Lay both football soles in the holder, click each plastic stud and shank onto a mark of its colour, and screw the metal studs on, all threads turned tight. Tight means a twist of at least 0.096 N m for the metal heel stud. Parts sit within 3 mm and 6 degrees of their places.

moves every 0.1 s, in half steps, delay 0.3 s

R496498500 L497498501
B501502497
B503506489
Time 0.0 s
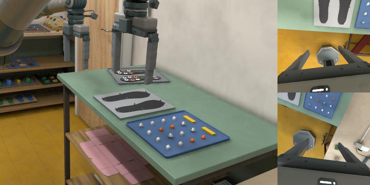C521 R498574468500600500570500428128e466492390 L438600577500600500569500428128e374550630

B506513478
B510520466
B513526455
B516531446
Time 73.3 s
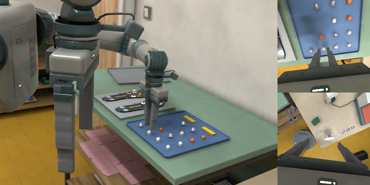C521 R477574367500600500495500400128e399492337 L520643525500600500553501415027e491579605

L498500503
hold
hold
L499500502
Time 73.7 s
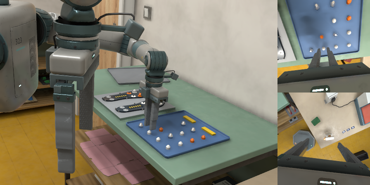C521 R478574367500600500495500400128e399492337 L520643525500600500553500415027e491579605

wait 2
L499514502
L499528502
L499536502
L499530502
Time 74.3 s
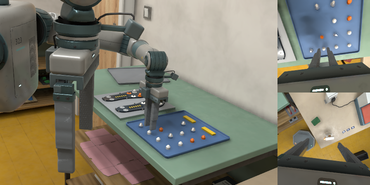C521 R478574367500600500495500400128e399492337 L520643525500600500553500415027e491579605

L497518501
L497508501
hold
hold
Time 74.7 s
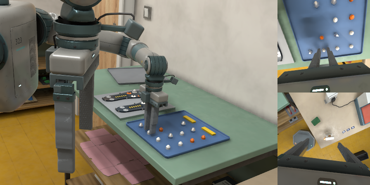C521 R478574367500600500495500400128e399492337 L520648525500600500553501415027e491581605

L499498502500502500473
hold
hold
hold
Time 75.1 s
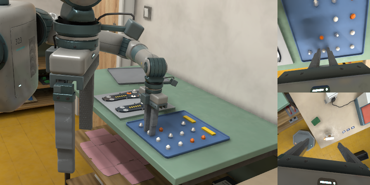C521 R478574367500600500495500400128e399492337 L520649525500600500553500415027e490582605

hold
L499496502
L499492502
L497476501
L496460507
L491444539
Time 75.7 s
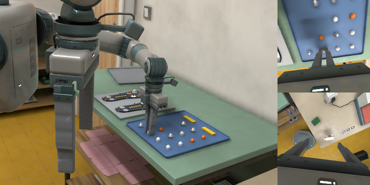C521 R478574367500600500495500400128e399492337 L520649525500600500552501415015e491582605

L485440577
L480454609e440460585
L474474622e425464595
L475490625
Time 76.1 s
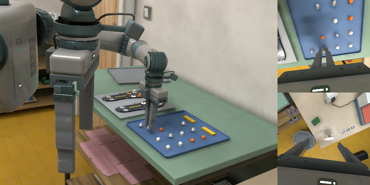C521 R478574367500600500495500400128e399492337 L519643528500600500552500415015e490579606

L473498624
L474500622
L474500622
L476498623
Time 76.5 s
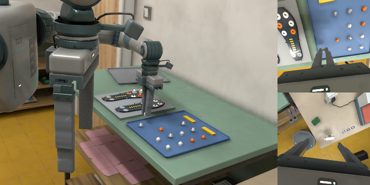C521 R477574367500600500495500400128e399493337 L516638547500600500552500415015e479573621

L476498623
L476498623
L474498622
L474498622
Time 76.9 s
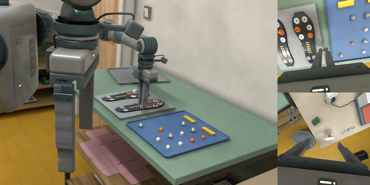C521 R478574367500600500495500400128e399493337 L512638567500600500552500415015e463570634

L474500622
L474500622
L477502621
L475506620
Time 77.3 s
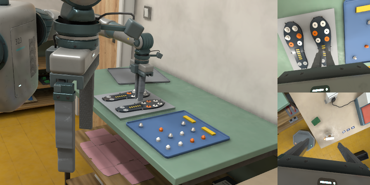C521 R478574367500600500495500400128e399493337 L508638587500600500552500415015e447565643

L477512614
L483512583
L489506547
hold
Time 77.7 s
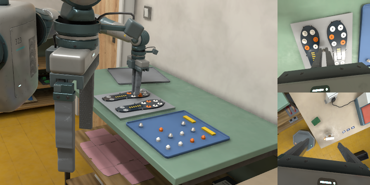C521 R478573367500600500495500400128e399493337 L504639607499600500552500415015e433561648

L498498503
hold
hold
hold
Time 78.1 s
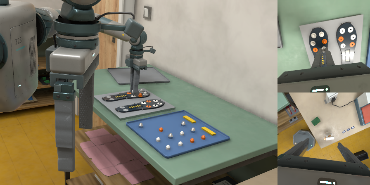C521 R478573367500600500495500400128e399492337 L502641615500600500552500415015e426559650

hold
L498498496
hold
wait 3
L498508499
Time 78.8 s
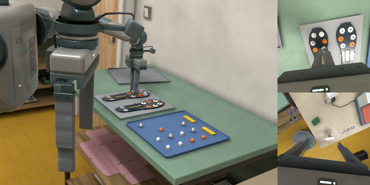C521 R478573367500600500495500400128e399492337 L502641615500600500552500415015e426559650

L498518499
L498524499
L497522501
L497518501
L498516499
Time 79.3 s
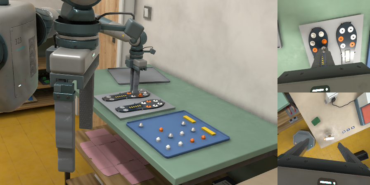C521 R478573367500600500495500400128e399492337 L502642615500600500552500415015e427559650

L498510499
L498506499
hold
hold
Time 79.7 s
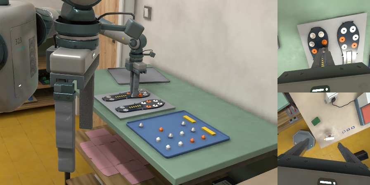C521 R478573367500600500495500400128e399492337 L502645615500600500552500415015e427560650

L498504499500500500510
L498504499500500500506
hold
hold
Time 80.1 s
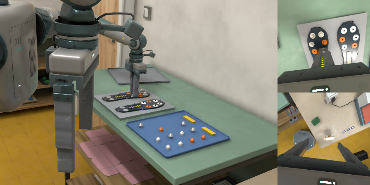C521 R477574367500600500495500400128e399492337 L502646615500600500552500415015e427560650

L497494498
L497480498
L498466499
L497466501
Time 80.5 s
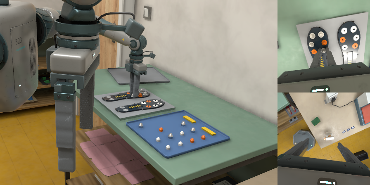C521 R478573367500600500495500400128e399492337 L502646615500600500552501415021e427560650

L497476501500500500479
hold
hold
L500502500
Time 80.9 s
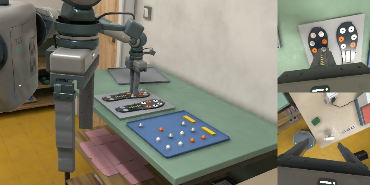C521 R478573367500600500495500400128e399492337 L502642615500600500552500415021e427560650

L500508500
L498516499
L497524501
L497528501
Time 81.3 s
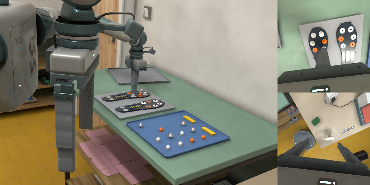C521 R478573367500600500495500400128e399492337 L502642615500600500552500415000e426559650

L497538501
L498538499
L497536501
L497522501
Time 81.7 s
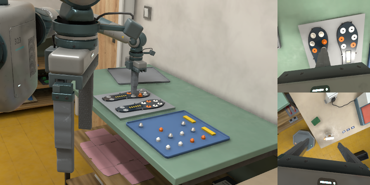C521 R477574367500600500495500400128e399492337 L502643615500600501552500415000e427560650

L497508501
L497506501
hold
hold
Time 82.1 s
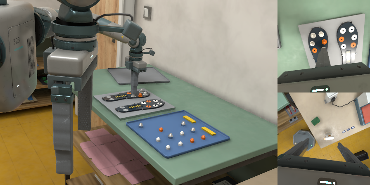C521 R477574366500600501495501400128e399492337 L502643615500600501552501415000e427560650

hold
L498506499
hold
L498498499
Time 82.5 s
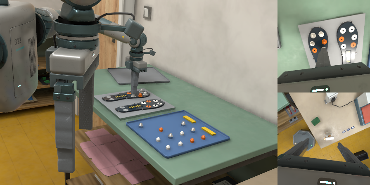C521 R477574367500600500495500400128e399492337 L502643615500600501552501415000e427560650

L498488499
L506476478
L519466441e543502491
L532468403
L541480380500500500500
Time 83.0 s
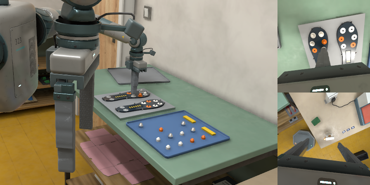C521 R478574367500600500495500400128e399492337 L502643615500600500552501415000e427560650

L544490375500500500527
L542496374
L542498374
L541498376
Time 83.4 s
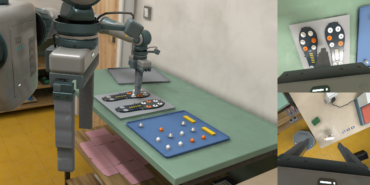C521 R477573367500600500495500400128e399492337 L508638600500600501552501415000e436561647

L542498374e607526440
L542498374e607524433
L542498374e607520426
L541498376
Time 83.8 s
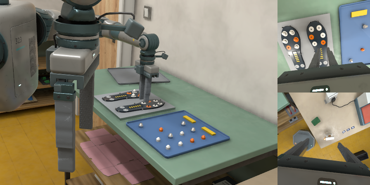C521 R478573367500600500495500400128e399492337 L515638579500600501552501415027e453567640

L541500376
L541502376
L542512374
L542526374
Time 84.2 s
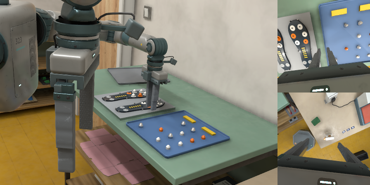C521 R478574367500600500495500400128e399492337 L523638559499600501552501415027e470570629

L534530395
L520522435
hold
hold
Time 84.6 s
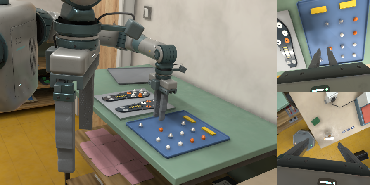C521 R478574367500600500495500400128e399492337 L530641538499600501552501415027e486574613

L499500502498498499500
hold
hold
L499514502
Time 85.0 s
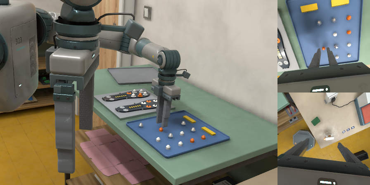C521 R477574367500600500495500400128e399492337 L532643532500600501552501415027e491577606

L501528503
L498536503
L499530502
L499518502
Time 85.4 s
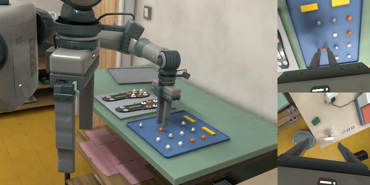C521 R478574367500600500495500400128e399492337 L532644532500600500553500415027e491577606

hold
hold
hold
L497498501500500500473
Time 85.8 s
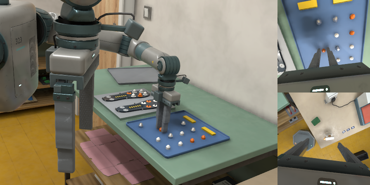C521 R478574367500600500495500400128e399492337 L532649533500600500553500415027e490580606

hold
hold
hold
hold
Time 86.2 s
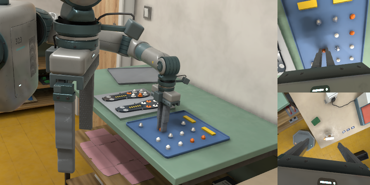C521 R478574367500600500495500400128e399492337 L532649533500600500553500415015e490580606

L499494502
L499484502
L499468502
L489452522
L476440560
L461446598
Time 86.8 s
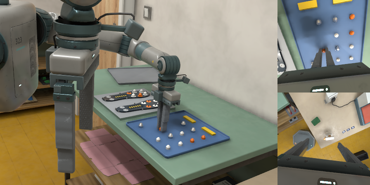C521 R478574367500600500495500400128e399492337 L532648533499600500553500415015e490580606

L453464619
L449484625
L449496625
L452498625e406472584
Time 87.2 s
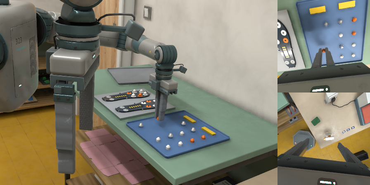C521 R478574367500600501495501400128e399492337 L529639542500600500553500415015e486575613

L450500624
L450498624
L450498624
L450498624
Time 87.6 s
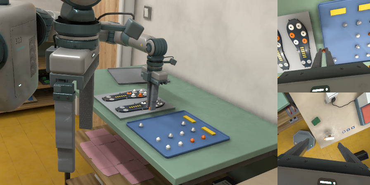C521 R478574367500600500495500400128e399492337 L521638563500600500553500415015e471571628

L450498624
L450498624
L452498625
L450500624
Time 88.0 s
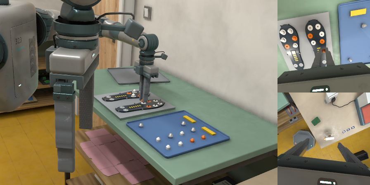C521 R477573367500600500495500400128e399492337 L513638583500600500553500415015e453567640

L450500624
L450504624
L452512625
L458514603
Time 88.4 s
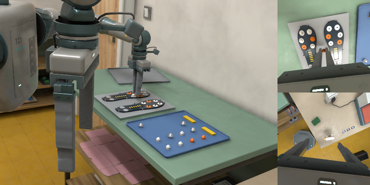C521 R478573367500600500495500400128e399492337 L505638603500600500553500415015e435562647

L473510565
hold
hold
hold
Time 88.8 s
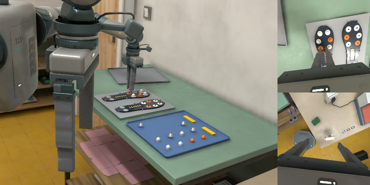C521 R477573367500600500495500400128e399492337 L497640622500600500553500415015e420556651

hold
L498508499
L497518501
L498524499
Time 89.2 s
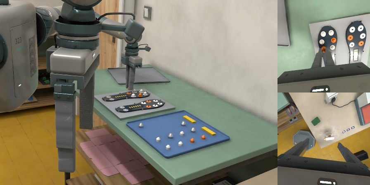C521 R478574367500600500495500400128e399492337 L497641624499600500553500415015e418555651

L500522500
L500518500
L498516499
L498510499
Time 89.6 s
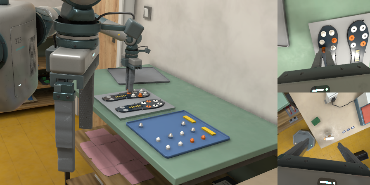C521 R478573367500600500495500400128e399492337 L497643624499600500553500415015e419556651

L498506499
hold
hold
L498506499500500500510
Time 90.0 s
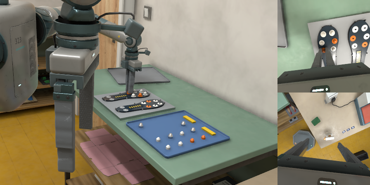C521 R477573367500600500495500400128e399492337 L497645624500600500553500415015e419556651

L498506499500500500506
hold
hold
L497494501
L497478501
